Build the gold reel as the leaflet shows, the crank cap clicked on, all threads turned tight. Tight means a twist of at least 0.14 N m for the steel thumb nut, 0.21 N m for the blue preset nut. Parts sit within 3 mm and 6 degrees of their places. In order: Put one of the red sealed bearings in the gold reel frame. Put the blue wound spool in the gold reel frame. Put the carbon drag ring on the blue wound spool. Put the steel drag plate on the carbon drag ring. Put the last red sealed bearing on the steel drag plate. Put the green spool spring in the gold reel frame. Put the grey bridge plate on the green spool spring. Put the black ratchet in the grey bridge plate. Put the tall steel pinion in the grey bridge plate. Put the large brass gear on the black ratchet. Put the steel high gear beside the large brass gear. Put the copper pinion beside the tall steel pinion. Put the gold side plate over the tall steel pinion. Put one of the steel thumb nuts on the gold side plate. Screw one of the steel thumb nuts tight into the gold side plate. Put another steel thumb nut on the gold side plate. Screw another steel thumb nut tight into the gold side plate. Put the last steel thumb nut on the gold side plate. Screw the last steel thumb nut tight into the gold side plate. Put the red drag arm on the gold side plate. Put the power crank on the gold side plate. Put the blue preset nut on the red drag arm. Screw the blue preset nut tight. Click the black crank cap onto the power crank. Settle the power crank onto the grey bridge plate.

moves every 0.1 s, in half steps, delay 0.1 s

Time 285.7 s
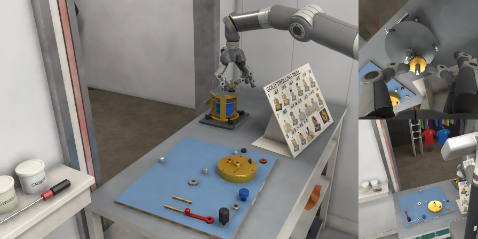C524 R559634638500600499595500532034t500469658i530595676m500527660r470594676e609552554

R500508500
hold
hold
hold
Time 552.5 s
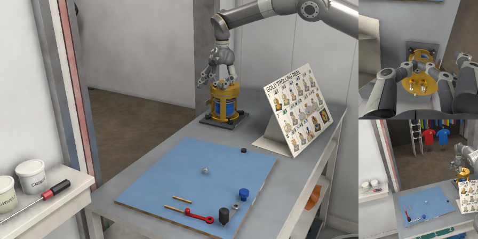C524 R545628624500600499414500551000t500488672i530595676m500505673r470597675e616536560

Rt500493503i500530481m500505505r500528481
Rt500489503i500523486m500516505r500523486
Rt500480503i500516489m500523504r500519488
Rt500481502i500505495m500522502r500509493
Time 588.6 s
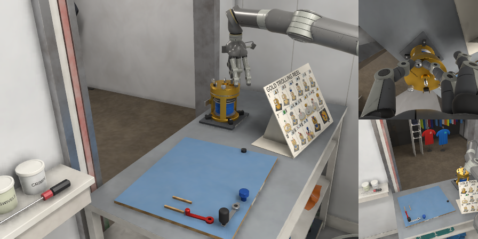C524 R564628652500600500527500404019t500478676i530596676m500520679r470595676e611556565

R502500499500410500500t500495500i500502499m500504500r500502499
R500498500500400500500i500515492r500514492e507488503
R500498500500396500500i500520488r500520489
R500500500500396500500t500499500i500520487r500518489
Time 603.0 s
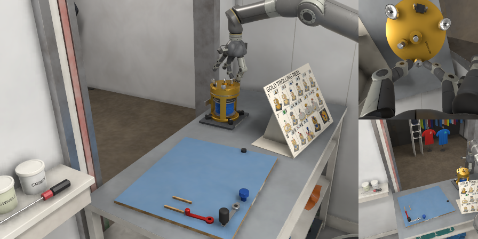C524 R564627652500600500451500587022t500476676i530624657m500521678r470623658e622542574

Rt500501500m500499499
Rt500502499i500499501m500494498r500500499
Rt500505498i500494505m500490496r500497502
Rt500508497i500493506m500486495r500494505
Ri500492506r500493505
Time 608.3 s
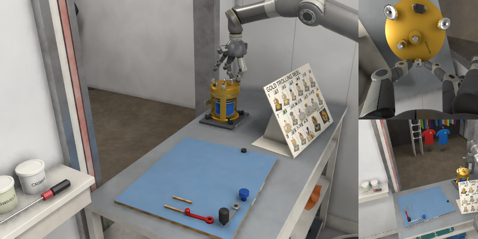C524 R564627652500600500451500587027t500474676i530625657m500524678r470621660e622542573

hold
Rr500502498
R500500500500500500500
Rt500504500m500495500
hold
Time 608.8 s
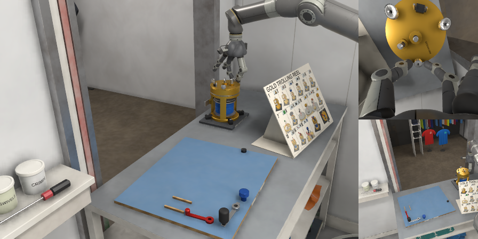C524 R564627652500600500451500587027t500474676i530625657m500524678r470625657e622542573

Rt500504500m500494500
Rt500504500m500494500
Rt500501500m500497499
Rt500504499i500497503m500493497r500497503
Rt500507497i500493506m500488495r500493506
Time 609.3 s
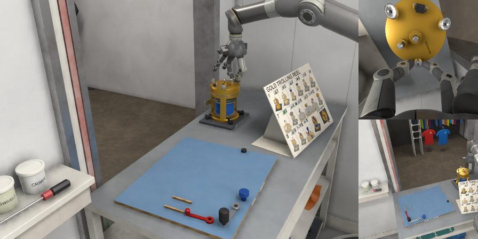C524 R564627652500600500451500587019t500477676i530625657m500519679r470625657e622542573

Ri500493506m500487495r500493506
R502498499500508500500t500508497i500492506m500487495r500492506
R500498500500530500500i500492506r500492506
R499498498500556500500i500492506r500492506
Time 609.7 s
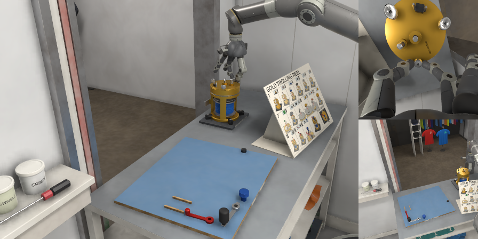C524 R564627652500600500453500588017t500478675i530617663m500518678r470617663e622542573

R500498500500580500500i500492505r500492505
R500500500500596500500i500492505r500492505
R500498500500600500500i500492505r500493504
R500498500500602500500i500492504r500493504
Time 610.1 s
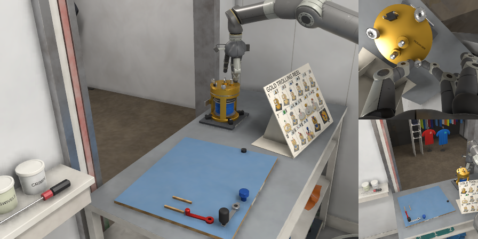C524 R564628652500600500508500600016t500478675i530607670m500518678r470607670e620544572

R500498500500604500500e486514485
R500498500500606500500i500496502r500495502
R500500500500608500500i500495502
R500498500500606500500r500496501
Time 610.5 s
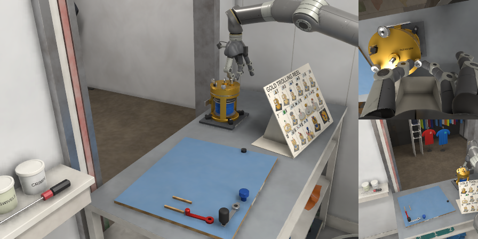C524 R564627652500600499577500564016t500478675i530599674m500518678r470600674e617547569

R500498500502604499500r500496502
R500498500502602499500
R500500500500602500500
R501500502500602500500
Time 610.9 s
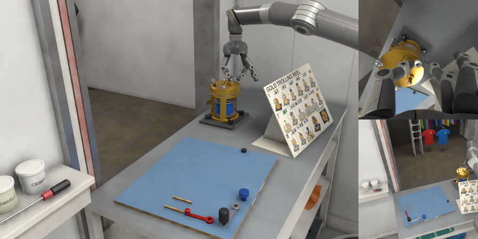C524 R564627652500600500599500489016t500478675i530595676m500518678r470595676e614550567

R501498502500602500500e488522491
R500498500500602500500
R500500500500602500500
R503500501500600500500
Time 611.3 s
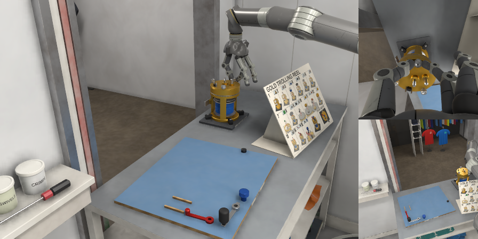C524 R564627652500600500562500422016t500479675i530595676m500518678r470594677e612554565

R501498502500570500500
R500500500500528500500
R500500500500506500500t500506498m500489496
R500498500t500507498m500487496
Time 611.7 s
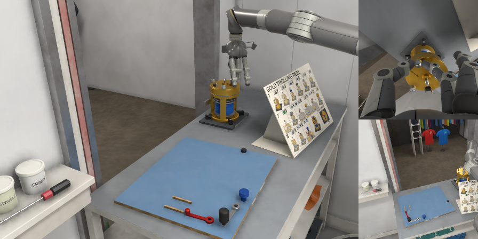C524 R564628652500600500516500401016t500479675i530595676m500518678r470594677e611556565

Rm500488496
R500500500500498500500t500503499m500495498
R500500500500496500500t500499500m500500499
R500500500500484500500t500498500m500502500
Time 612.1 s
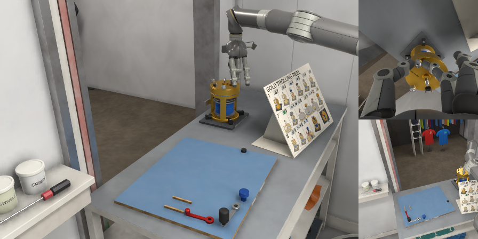C524 R564627652500600500516500401017t500478675i530595676m500519678r470594677e611556565

R500500500500470500500t500497500m500503500
R500500500500456500500t500497500m500503500
R500500500500446500500
R502498499500442500500t500499500i500512494m500502500r500513493
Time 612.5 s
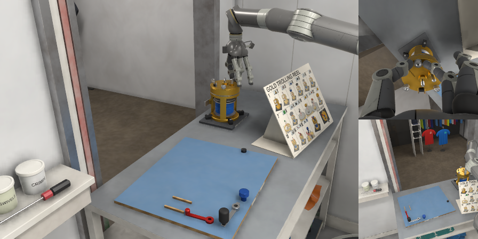C524 R564628652500600500542500409023t500475676i530595676m500522678r470594677e612555565

R500498500500442500500t500499500i500520489r500517491
R500500500500460500500i500520488m500501500r500517490
R500502500500484500500i500516489r500516489
Ri500511491r500513490
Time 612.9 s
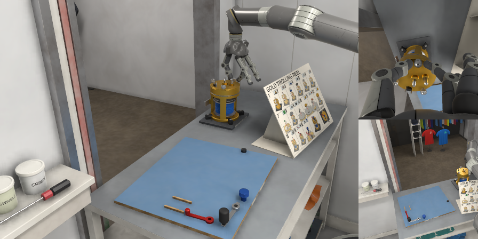C524 R564627652500600500571500429026t500474676i530615665m500524678r470612667e613553566

R500498500i500507494r500510492
Rt500501500i500504496m500498500r500506495
Rt500504500m500494500
hold
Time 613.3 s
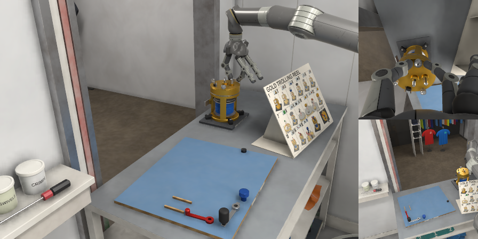C524 R564627652500600500571500429025t500474676i530624658m500523678r470624657e613553566

Rt500504501m500494500
Rt500504500m500499499
Rt500506497i500499501m500488495r500499501
Rt500517492i500495504m500471486r500496504
Rt500527486i500493506m500457475r500492507
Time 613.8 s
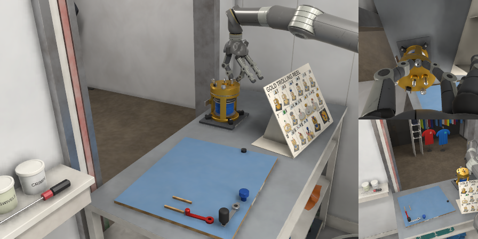C524 R564627652500600500571500429017t500478676i530624657m500519678r470625657e613553566

Rt500528486i500492506m500456474r500491507
R500498500500504500500i500492506r500492507
R500498500500510500500i500492506r500492506
R500498500500516500500i500492505r500492505
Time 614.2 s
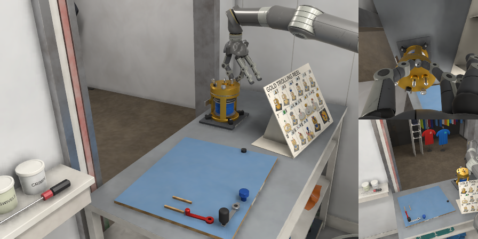C524 R564627652500600500570500428014t500480675i530615664m500517677r470615665e613553566

R500498500500522500500i500492505r500492505
R500500500500526500500i500492505r500494504e496512493
R500500500500526500500i500492505r500493504
R500498500500524500500i500492504r500495503
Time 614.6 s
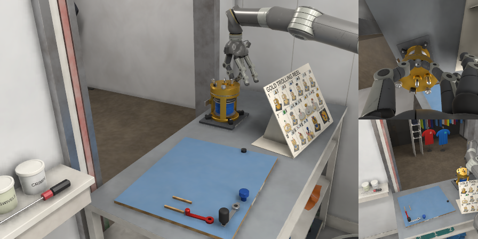C524 R564628652500600500558500418014t500480675i530606670m500517677r470606671e612554566

R500498500500524500500i500492504
R500498500500526500500i500494503r500498501
R500500500500526500500
R502500499500526500500
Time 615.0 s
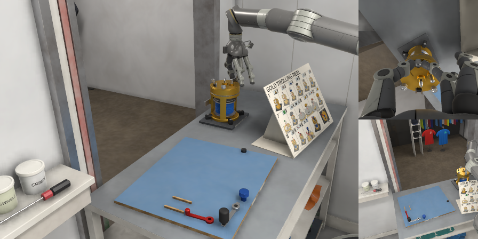C524 R564627652500600500541500409014t500480675i530596675m500517677r470601674e612556565

R500498500500526500500
R500498500500526500500r500498500
R502498499500524500500
R500500500500516500500r500498501
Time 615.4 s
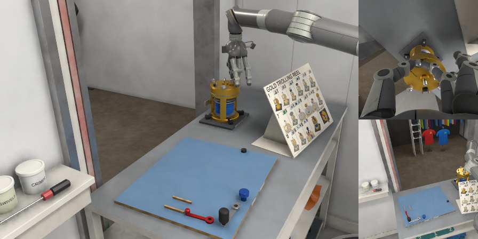C524 R564627652500600500523500403014t500480675i530595676m500517677r470599675e611556565

R500500500500508500500r500497501
hold
hold
hold
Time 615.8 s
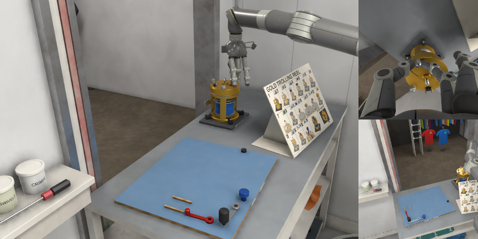C524 R564628652500600500516500401014t500480675i530595676m500517677r470595676e611557565

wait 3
R500500500500500500500t500518492m500470485
R500500500500498500500t500504499m500492498
R502500499500494500500t500499500m500501500
R500500500500486500500t500498500m500502500
R500502500500462500500t500497500m500503500
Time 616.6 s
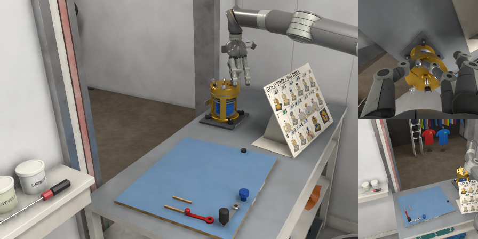C524 R564627652500600500519500402017t500478675i530595676m500519678r470595676e611557565

R500500500500438500500
R500500500500428500500
R500500500500432500500
R501498502500458500500i500514493m500502500r500513493
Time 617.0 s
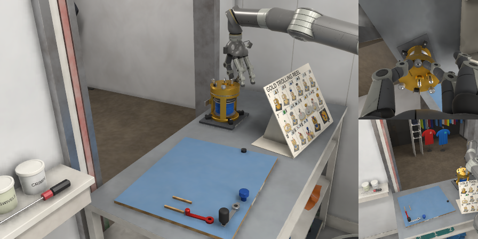C524 R564628652500600500556500417022t500475675i530595676m500521678r470595676e612554566

Rt500499500i500517491r500520489
R502500499i500520487m500502500r500518490
Ri500515490r500514490
Ri500512490m500501500r500511491
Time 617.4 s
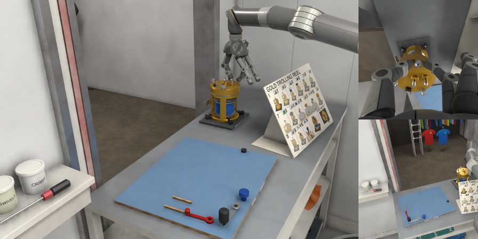C524 R564628652500600500571499429025t500475675i530611668m500523678r470612667e613553566

Rt500503501i500509493m500495500r500509492
Rt500504501
Rm500495500r500503498
Rt500501500m500495500
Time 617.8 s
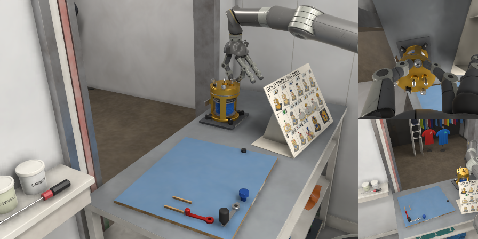C524 R564628652500600500570500429021t500476676i530625657m500520678r470623657e613553566

R500500500t500502499m500498499
Rt500513495i500498502m500482492r500496503
Rt500524489i500495505m500466482r500494505
Rt500531485i500491507m500457474r500493506
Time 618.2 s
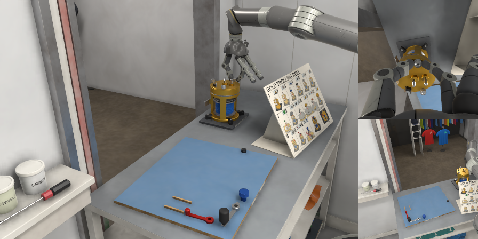C524 R564628652500600500570499429017t500478676i530624658m500518678r470624658e613553566

Ri500492507r500492506
R500498500501506502500i500492506r500492506
R500498500501512502500t500529486i500492506r500492506
R500498500500518500500i500492505r500492505
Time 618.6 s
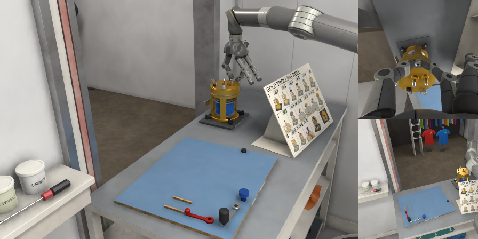C524 R564628652500600500569500428014t500480675i530614666m500517677r470614665e613553566

R500498500500522500500i500493504r500492505
R500498500500524500500i500494503r500492505
R500498500500526500500i500493504r500492505
R500498500500526500500i500493504r500493504
